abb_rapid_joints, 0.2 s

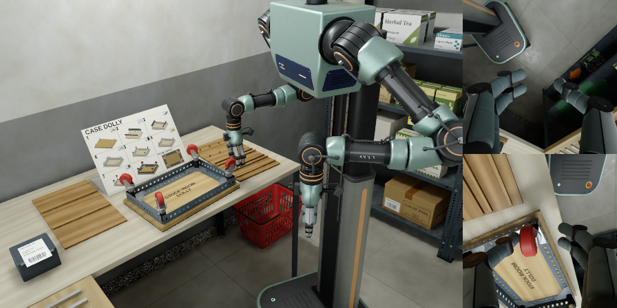R joints -33 11 126 9 -92 -87, 237 -267 134, 1 0 -100, -6 100 0, 54, tips 0 -37 145, 12 34 147, -12 34 147. L joints -37 46 138 35 -90 -89, 234 314 216, 0 0 -100, 53 85 0, 39, tips 0 29 145, 12 -27 146, -12 -27 146. Torso joints 917. Base. Camera 693 1065 895, -28 -84 -46, -94 34 -6
T_ROB_R: MoveAbsJ [-33.4,10.9,125.8,8.9,-91.6,-87.0], vmax, fine, tool0;
T_ROB_R: g_MoveTo 53.9;
T_ROB_R: Set_thumb [0.0,-37.3,145.4];
T_ROB_R: Set_index [11.5,33.6,146.6];
T_ROB_R: Set_middle [-11.5,33.8,146.7];
T_ROB_L: MoveAbsJ [-37.3,46.5,138.4,35.4,-90.4,-89.0], vmax, fine, tool0;
T_ROB_L: g_MoveTo 38.6;
T_ROB_L: Set_thumb [0.0,28.6,145.1];
T_ROB_L: Set_index [11.5,-27.4,146.5];
T_ROB_L: Set_middle [-11.5,-26.8,146.5];
Set_torso [917.4];
Set_base [0.0,0.0,0.0];

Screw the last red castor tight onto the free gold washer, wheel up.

T_ROB_R: MoveAbsJ [-31.5,15.0,124.8,12.6,-92.1,-84.8], vmax, fine, tool0;
T_ROB_R: g_MoveTo 53.2;
T_ROB_R: Set_thumb [0.0,-36.5,145.3];
T_ROB_R: Set_index [11.5,33.0,146.7];
T_ROB_R: Set_middle [-11.5,33.3,146.8];
T_ROB_L: MoveAbsJ [-37.2,46.2,138.4,35.2,-90.6,-89.1], vmax, fine, tool0;
T_ROB_L: g_MoveTo 38.8;
T_ROB_L: Set_thumb [0.0,28.7,145.0];
T_ROB_L: Set_index [11.5,-27.7,146.4];
T_ROB_L: Set_middle [-11.5,-26.9,146.4];
